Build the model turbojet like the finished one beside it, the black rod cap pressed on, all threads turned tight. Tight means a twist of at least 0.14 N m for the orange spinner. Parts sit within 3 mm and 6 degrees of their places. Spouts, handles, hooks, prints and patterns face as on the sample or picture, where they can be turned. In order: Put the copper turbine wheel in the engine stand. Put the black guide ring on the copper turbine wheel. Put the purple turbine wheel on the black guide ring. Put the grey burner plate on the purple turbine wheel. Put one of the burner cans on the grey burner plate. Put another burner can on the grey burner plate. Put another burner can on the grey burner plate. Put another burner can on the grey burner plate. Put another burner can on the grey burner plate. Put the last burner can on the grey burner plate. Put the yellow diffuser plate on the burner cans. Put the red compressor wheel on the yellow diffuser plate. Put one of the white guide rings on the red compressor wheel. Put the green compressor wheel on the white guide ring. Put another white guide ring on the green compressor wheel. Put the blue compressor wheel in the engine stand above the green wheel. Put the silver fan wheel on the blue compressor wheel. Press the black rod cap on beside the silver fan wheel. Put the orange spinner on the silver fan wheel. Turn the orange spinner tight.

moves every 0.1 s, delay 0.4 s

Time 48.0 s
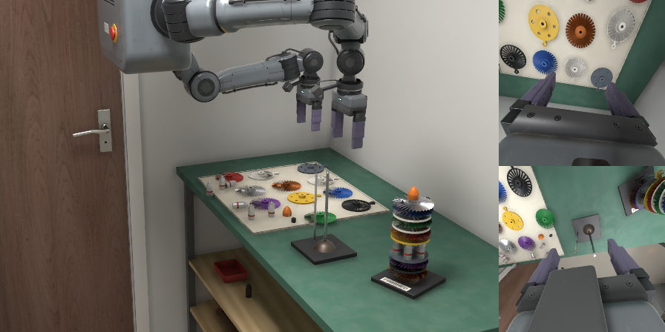C519 R567645726500600500539500408094e547547661 L550669847500600500461500592094e466628817

hold
L501499499
L503497498500502498500
L504495497501506497500
L504493497503511497500
L505489496505516496500
L506485494507521496500
L507483491509525496500e492504503
L507481487510529495500e490505504
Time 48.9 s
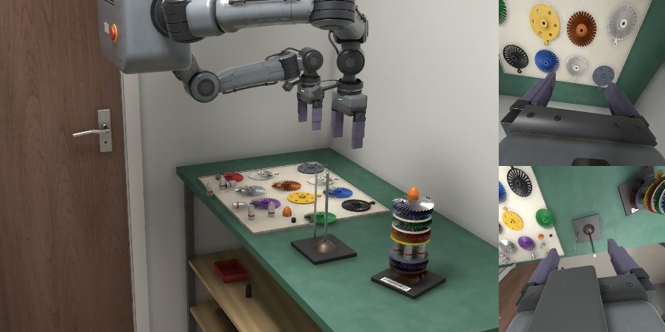C519 R567645726500600500539500408094e547547661 L551668846502600501465500594094e465628817

L504482484511532497500e489505504
L502483481513536499500e489505505
L500483476515539500500e488505506
L497485470516542501500e487506507
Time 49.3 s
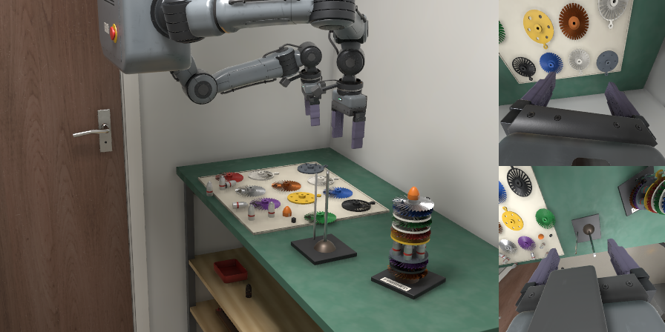C519 R567645726500600500539500408094e547547661 L554662843510599509495491599094e463629817

L494486466517544502500e486506507
L491488462517546503500e486505507
L487490457517546504500e485504507
L483493454518546505500e485504507
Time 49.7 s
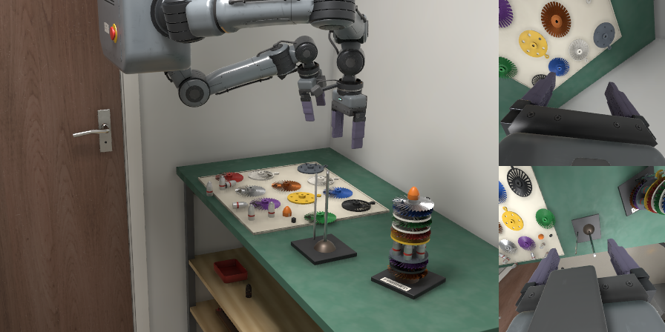C519 R567645726500600500539500408094e547547661 L555654834521596520547472584094e458631820

L479495452518547505500e484505506
L475497452517546505500e484505506
L471499452516544505500e484504506
L468500454515542505500e484503506
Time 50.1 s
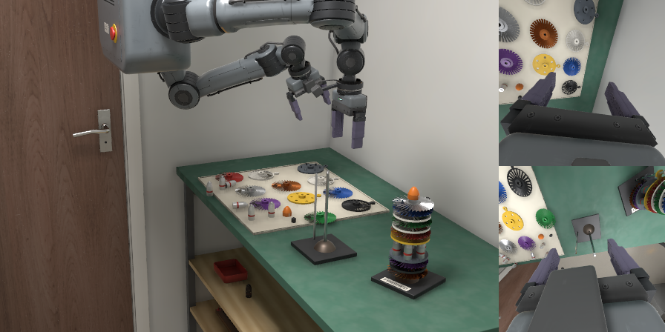C519 R567645726500600500539500408094e547547661 L551648817534590526588460525094e452634823

L467500457514540505500e485503505
L466500461512537504500e485503504
L467501465511534503500e486503504
L469500470509530503500e488502504
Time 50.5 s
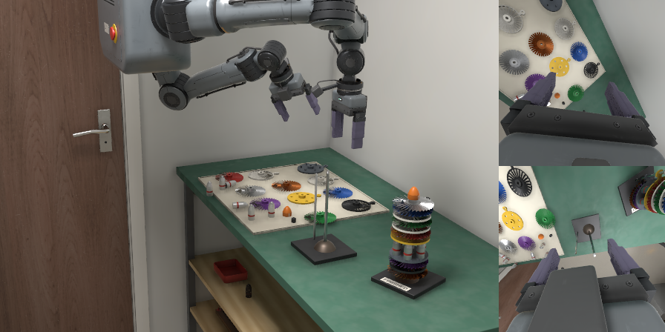C519 R567645726500600500539500408094e547548661 L540647796545587523583470452094e445635826

L472500475508526503500e489501503
L475500480506521502500e490501502
L480500485504516501500e492501502
L486500489503512501500e495501501
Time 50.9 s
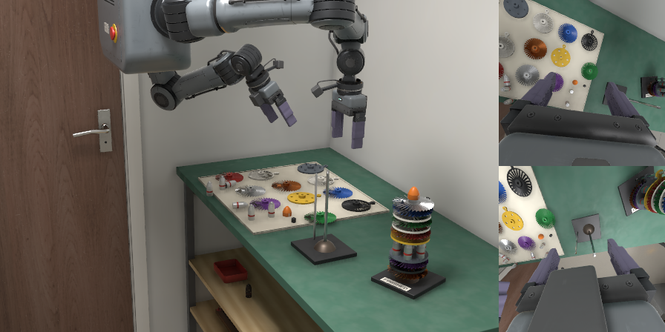C519 R567645726500600500539500408094e547548661 L526647778550586512543488411094e439636829

L492500493502507500500e497501500
Le498501499
hold
hold
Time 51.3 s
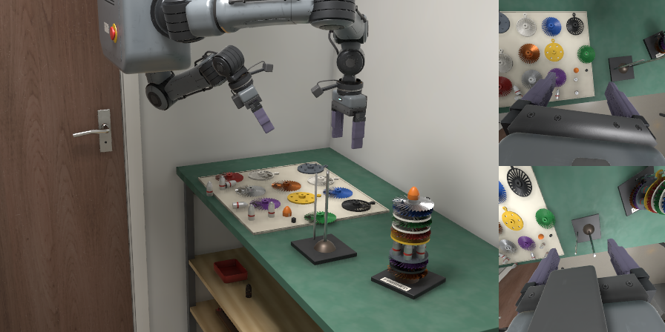C519 R567645725500600500539500408094e547547661 L514647769550586504511498401094e435636831

hold
B501500495
B503501485
B506502473
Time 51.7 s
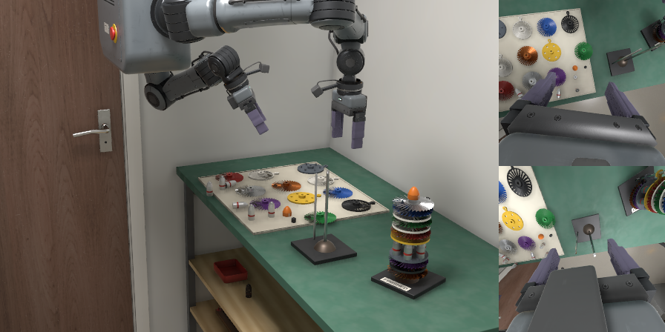C519 R567645726500600500539500408094e547548661 L512647767550586503505500400094e434637831

B509503462
B511504453
B512505444
B514505436
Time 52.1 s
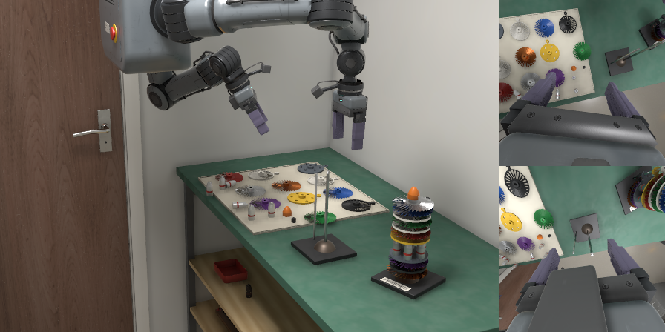C519 R567645722500600500536500407094e546547659 L514647765550586501502500400094e436637831

B516505431
B517505427
B517505424
B517505423
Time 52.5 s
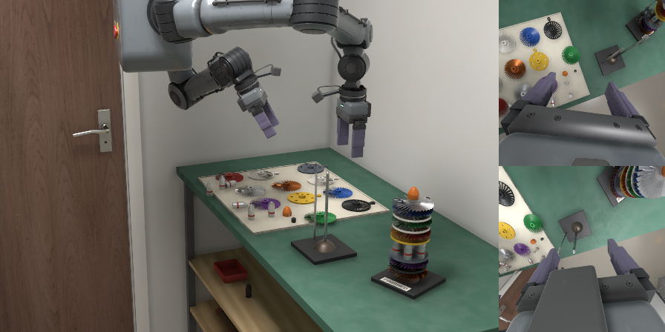C519 R566645705500600500521500402094e537548647 L521647756550586494487500401094e452637833

B517505424
B516505427
B515505431
B514504438
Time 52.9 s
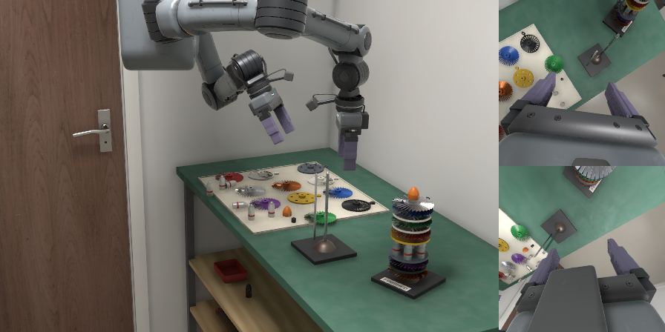C519 R561645681500600500498500400094e519548632 L528647741547586482465500406094e478637831

B512504445
B510504454
B508503464
B505502475
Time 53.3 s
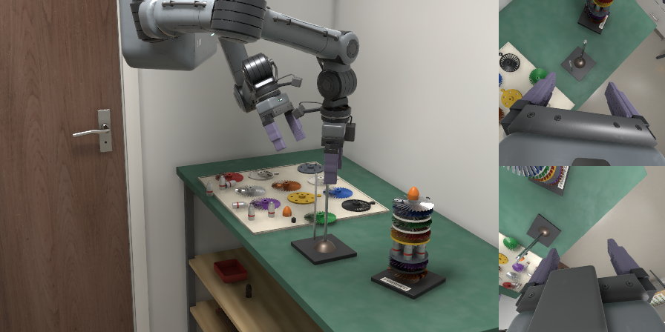C519 R550645659500600500476500403094e498548620 L531647725542586472445500417094e503637824

B503501487
hold
hold
hold
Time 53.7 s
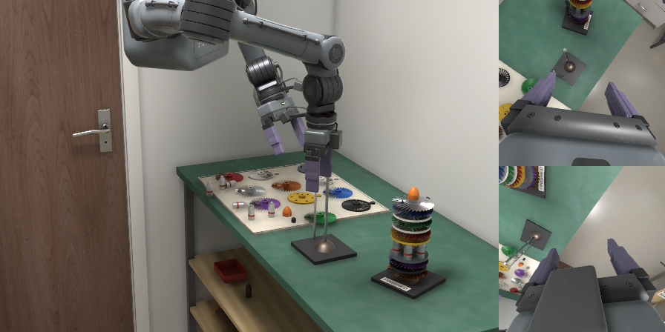C519 R542645648500600500464500407094e483548615 L532647715538586467434500425094e518637816

hold
hold
hold
L499504501
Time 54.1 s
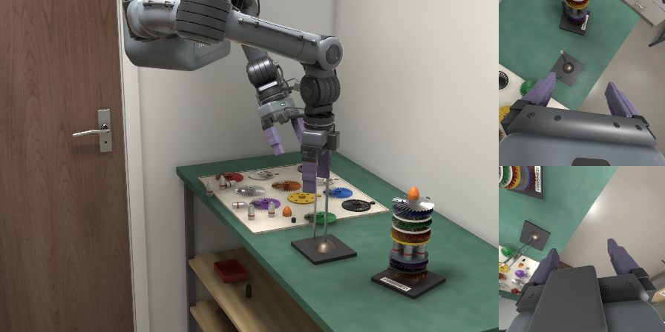C519 R541645646500600500463500407094e481548615 L531647714538586467433500425094e520637814

L497510503498501502500e499499512
L495517506497502503500e497498521
L493523510496503503500e496496528
L493528514495502504500e496493535
L493531519494502504500e495489541
L494531524493502502500e495485546
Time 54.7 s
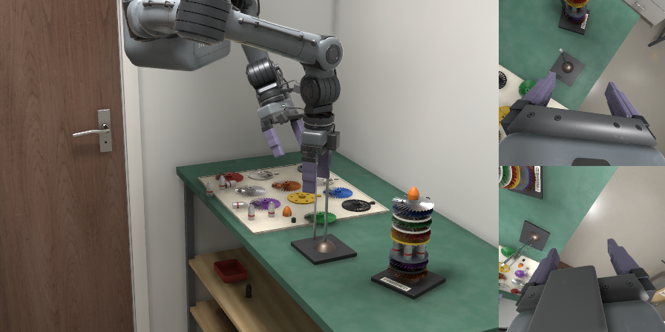C519 R541645646500600500463500407094e481548615 L531649715536586465433498426094e520637817

L497530530493501500500e496480549
L500528537493500498500e495476548
L502524542493499496500e494471547
L505519547494498493500
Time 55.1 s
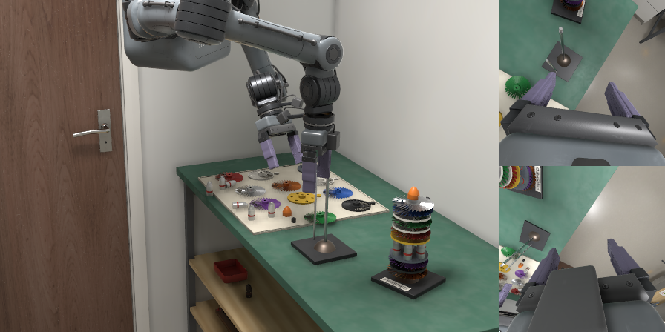C519 R541645646500600500463500407094e481547615 L528660721530586458431489429094e518634832

L508513549495498491500
L509507550497499490500
L510501548498499489500e500467529
L509498544499499489500e501470523
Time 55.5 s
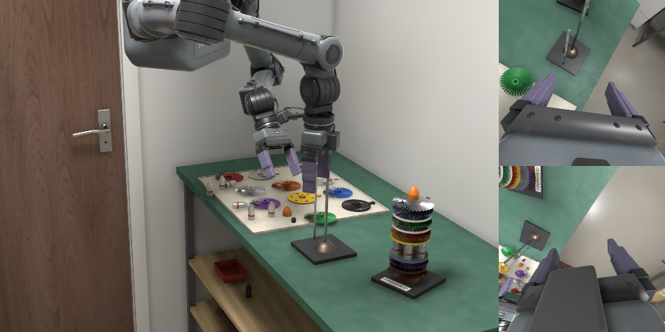C519 R541645646500600500463500407094e481548615 L527673736532580449430484430094e516623853

L508495537499500490500e500474517
L506494529500500491500e500480513
L505496520501500494500
L502498509500500497500
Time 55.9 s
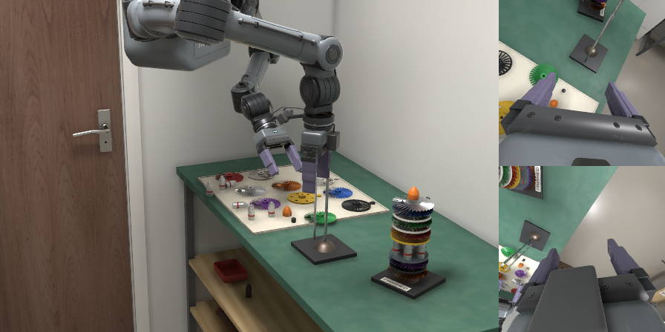C519 R541645647500600500463500407094e481548615 L531676758545571446430490429094e514608869

L501499503
hold
hold
L500503506500500500460
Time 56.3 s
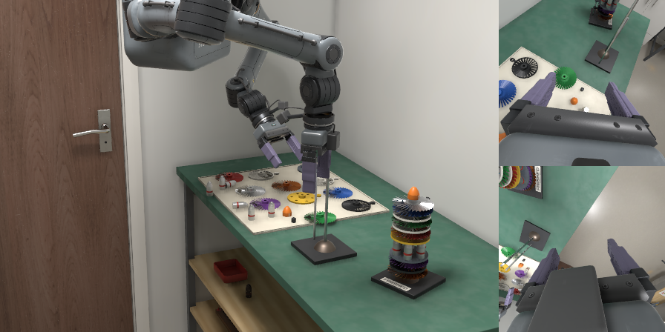C519 R541645646500600500463500407094e481547615 L533674772553565446429499430094e515598875

L501507513500500500460
L501513525500500500460
L501518535
L501521541500500500460
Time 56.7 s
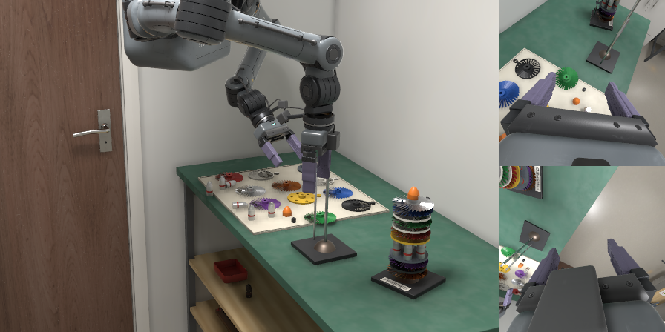C519 R541645646500600500463500407094e481547615 L534674773554564446429500430094e515598876

L501522543500500500464
L501522543
L501521544
L501522544
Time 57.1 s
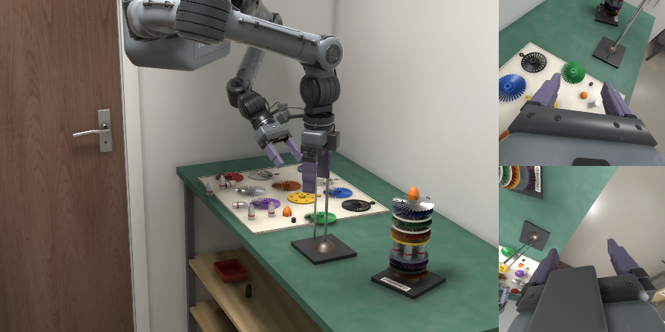C519 R541645646500600500463500407094e481547615 L534679783554564445429500429070e516592879

L501522543
L501522543
L501522543
L501522540
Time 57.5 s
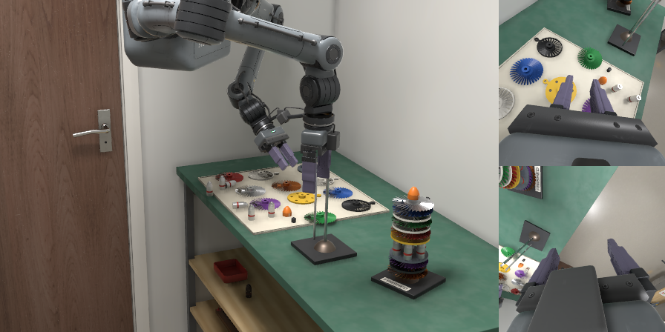C519 R541645646500600500463500407094e481547615 L534689802554564445429500430034e516585881

L500522535
L501519523
L501515511
L500509503
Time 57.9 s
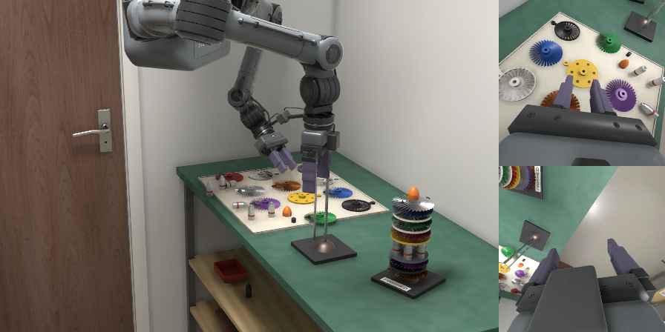C519 R541645646500600500463500407094e481547615 L535699821554564445429500430034e514585882

hold
hold
hold
L500505500
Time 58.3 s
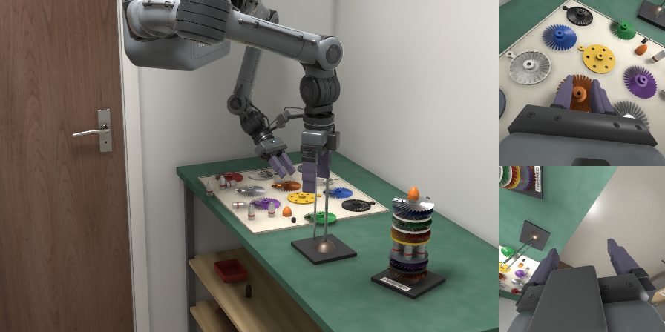C519 R541645646500600500463500407094e481547615 L535707832554564445429500430034e512590880

L500511500
L500513499501499500500
L500511499
L500507500
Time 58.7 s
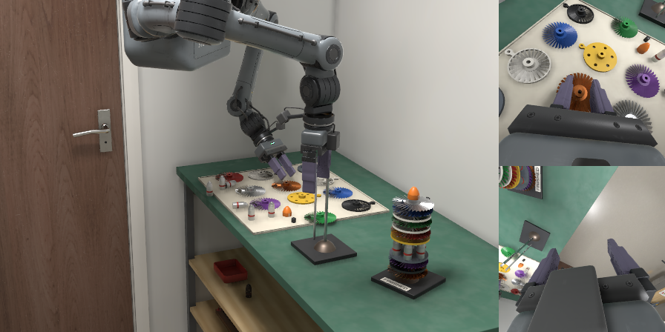C519 R541645646500600500463500407094e481547615 L535708832554564445429500429034e512591880

hold
hold
L500499501500500500466
hold
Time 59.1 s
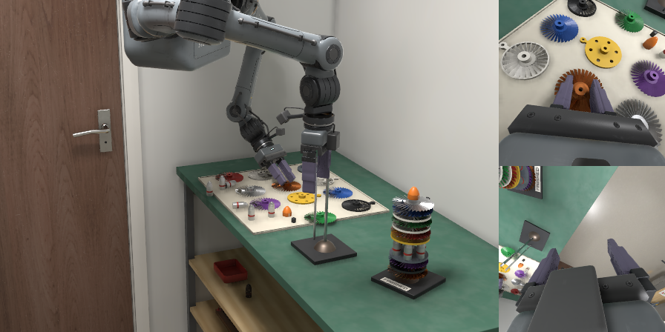C519 R541645646500600500463500407094e481547615 L535713832554565446430500429034e510595879

L500500500
hold
hold
hold
L500499500
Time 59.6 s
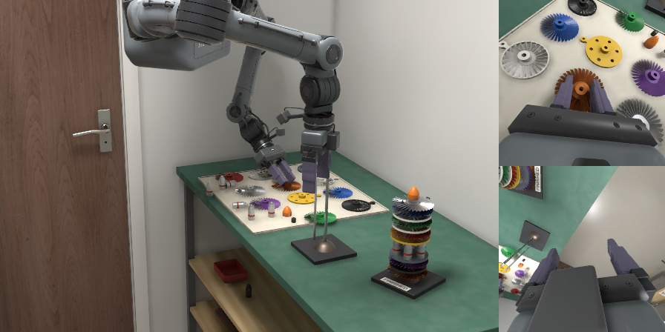C519 R541645646500600500463500407094e481547615 L535713832554565446430500429034e510595879

L500493498500501500500
L502487495500502500500
L506483484500507500500
L509481471499512500500
L511479463499515500500
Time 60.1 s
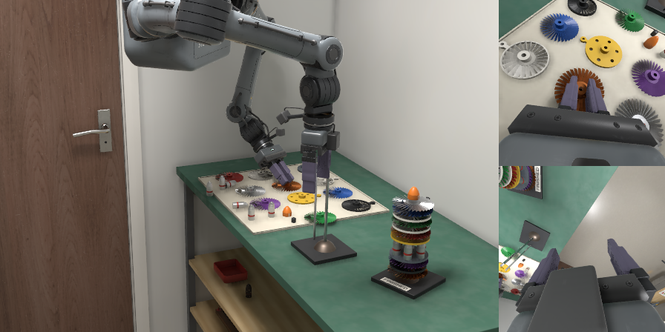C519 R541645646500600500463500407094e481547615 L535713832554565446430500429019e510595879

L511479459500517500500
L512478458500518500500
L512478458500519500500
L512478459500519501500
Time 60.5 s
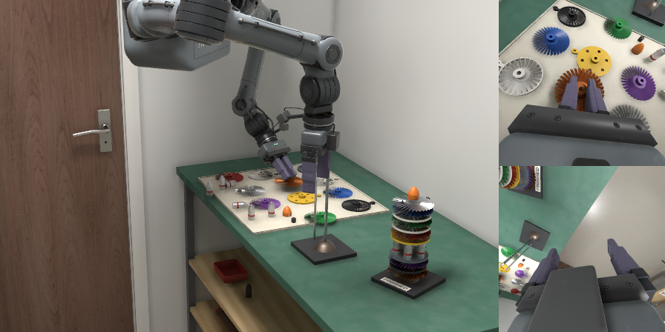C519 R541645646500600500463500407094e481547615 L537706825549564441423500436019e514589880

L512477459500518501500
L512477459500518500500
L512478459500518500500
L512478459500518500500
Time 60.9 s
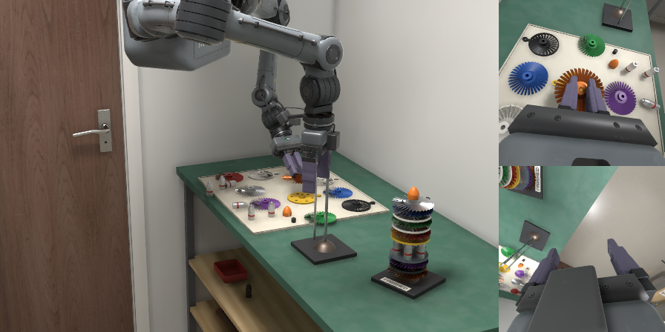C519 R541645646500600500463500407094e481547615 L542697807532564430409501459019e521580881

L512478459500518500500
L511478460500518501500
L512478460500518501500
L512478460500518500500e524516479
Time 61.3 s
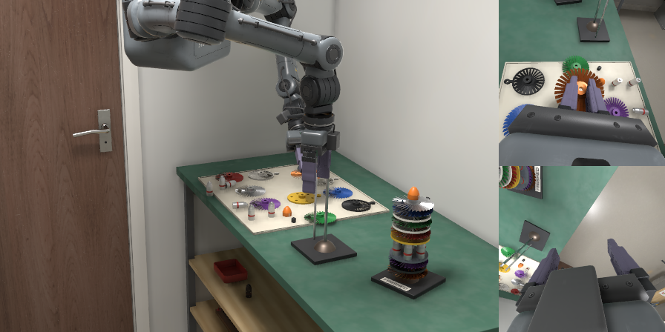C519 R541645646500600500463500407094e481547615 L547687789511565424401500485019e526577880

L512478461500518500500
L512478461500518500500
L511479461500518501500
L512478461500518500500
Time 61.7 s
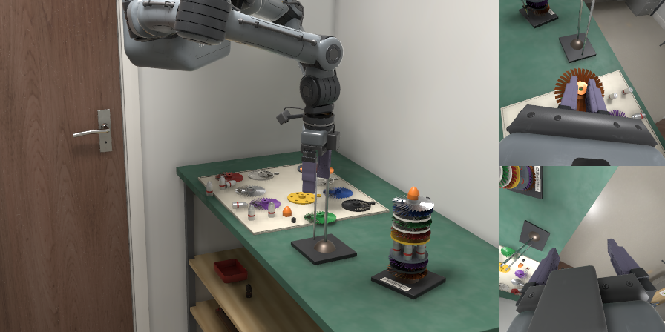C519 R541645646500600500463500407094e481547615 L553677771490564424401500513019e532582875

L512478461500518500500
L512478462501518500500
L512478462501518500500
L512479463500517500500
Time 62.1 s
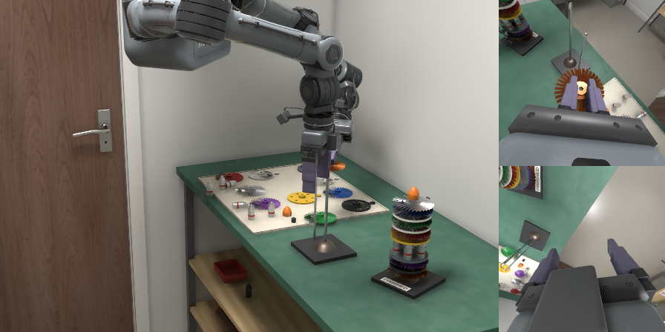C519 R541645646500600500463500407094e481547615 L558667753470564429408500539019e545590862

L511481465500516500500
L508485474500512500500e520483455
L506490484500508500500e512483472
L503496494e507489487
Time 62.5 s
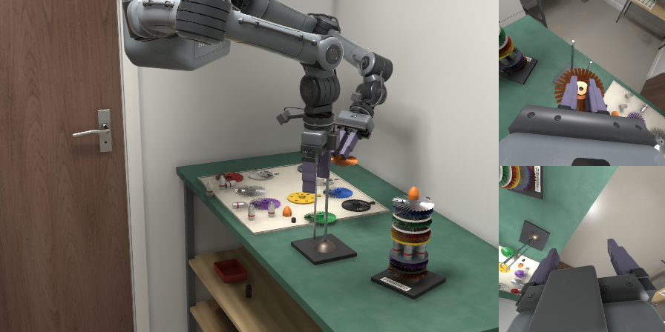C519 R541645646500600500463500407094e481547615 L564657736452564441422500563019e560592839

hold
hold
hold
L495500496
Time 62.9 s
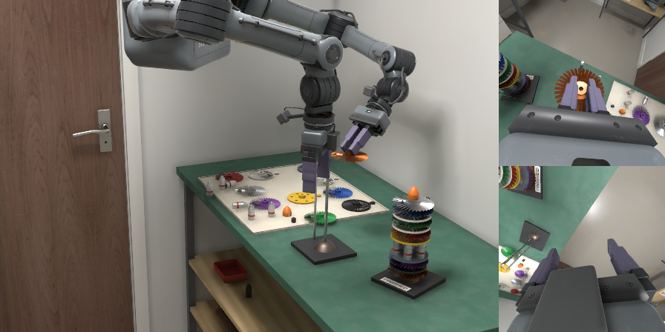C519 R541645646500600500463500407094e481547615 L568650725441564451436500577019e569585820

L488500491
L478501483
L472501478
L471501477
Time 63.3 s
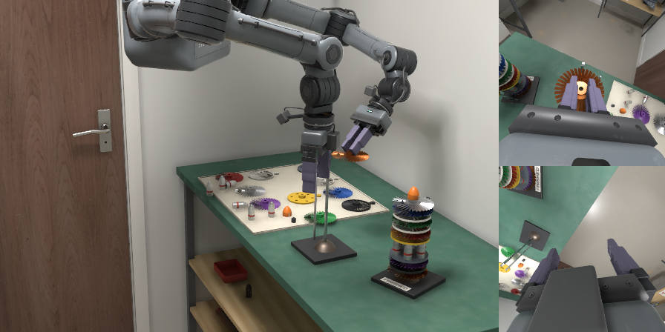C519 R541645646500600500463500407094e481548615 L568650724441564451436500577019e570584819

L476502481
L486506489
L494508496
L499506499
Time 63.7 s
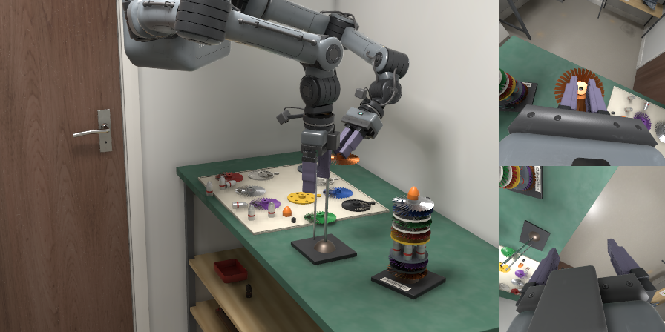C519 R541645646500600500463500407094e481548615 L559650717441564451436500577019e569587817

hold
hold
hold
L500501500
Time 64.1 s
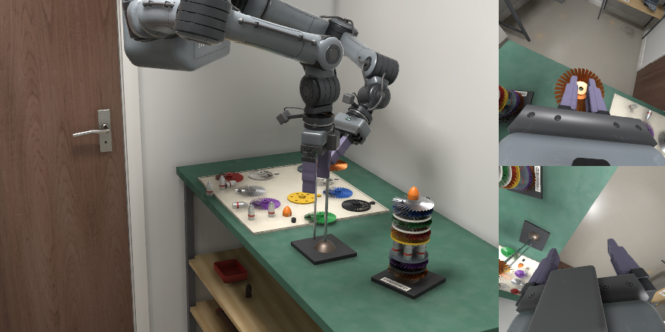C519 R541645646500600500463500407094e481548615 L552653712441564451436500577019e568590814

L499504500
L499506500
L500506501
L500505501501500499500
L500505500502500498500
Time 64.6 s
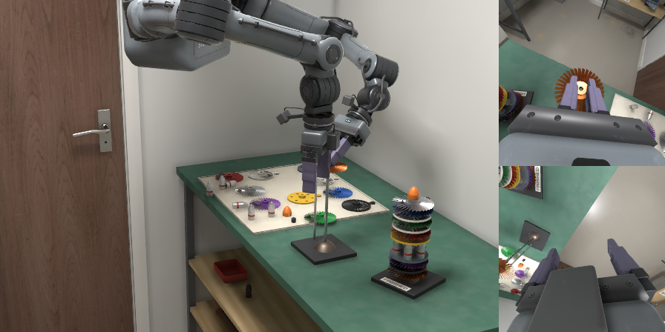C519 R541645646500600500463500407094e481548615 L552654712441564451436500577019e568591814

L499506499503500496500
L499505499503500496500
L499504499503500497500
L499504500
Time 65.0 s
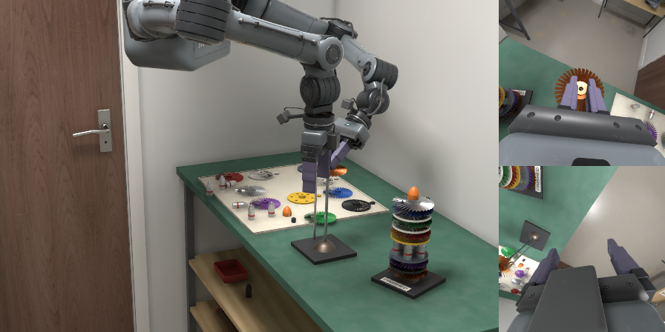C519 R541645646500600500463500407094e481548615 L552656712442565451436500577019e568592814

L499503500500501501500
L499504500498500503500
L500504501497500504500
L500505501497500504500
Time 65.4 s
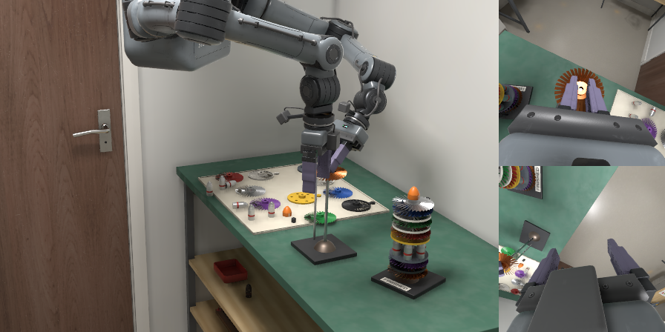C519 R541645646500600500463500407094e481548615 L552658712445570454436500577019e568591812

L500505500498500503500
hold
L499500500499500500500
hold
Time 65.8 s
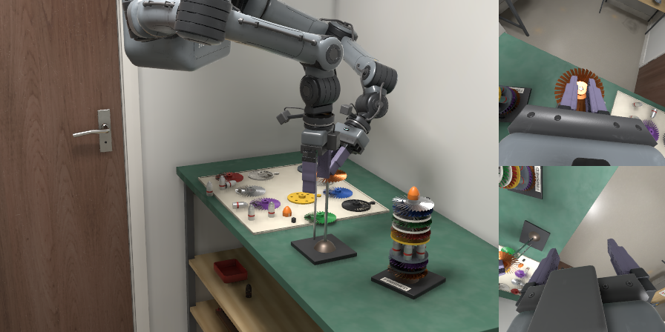C519 R541645646500600500463500407094e481548615 L552660712442566452436500577019e568592812

hold
L499508500
L499516500
L499525500
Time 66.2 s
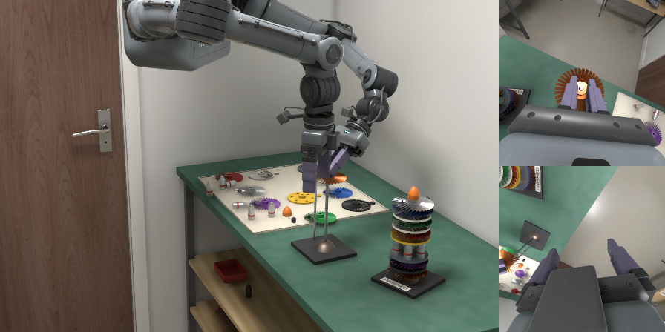C519 R541645646500600500463500407094e481548615 L552661712441565451436500577019e567593813

L500531500
L499534500
L499535500
L499535500e496508485
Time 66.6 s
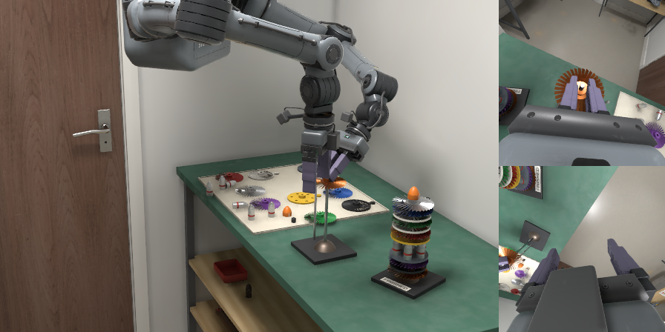C519 R541645646500600500463500407094e481548615 L552665712441564451436501577019e567595812

L499535500e498503483
L499534500e499502481
L499534500e498503480
L499534500e496505479
